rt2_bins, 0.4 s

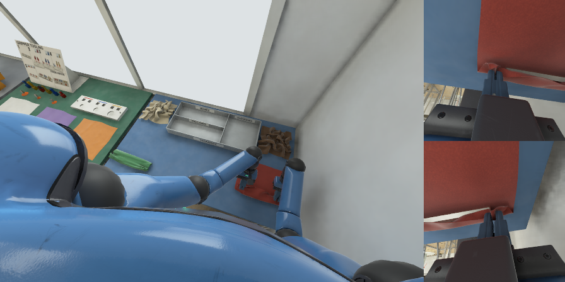R 356 -252 36, -44 0 -90, -2 -100 1, 8. L 361 -67 37, -44 0 -90, -2 -100 0, 2. Base. Camera 95 20 896, 49 15 -86, 29 -96 0

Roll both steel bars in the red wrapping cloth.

0 129 128 127 128 128 128 240 128 128 127 128 128 128 255 128 128 128
